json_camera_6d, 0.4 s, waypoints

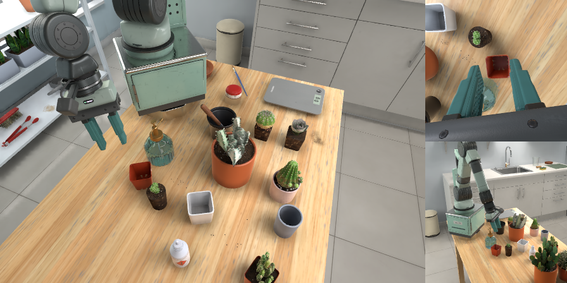R -222 -4 573, 17 79 58, -95 29 -11, 35. Camera 664, 1 -66 -75
{"arm": {"position": [-0.222, -0.004, 0.573], "rotation": [0.252, 0.538, -0.805, -0.952, 0.288, -0.106], "gripper": 0.035}}

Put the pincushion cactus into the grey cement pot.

{"arm": {"position": [-0.162, 0.079, 0.620], "rotation": [-0.014, 0.505, -0.863, -0.970, 0.204, 0.134], "gripper": 0.035}}
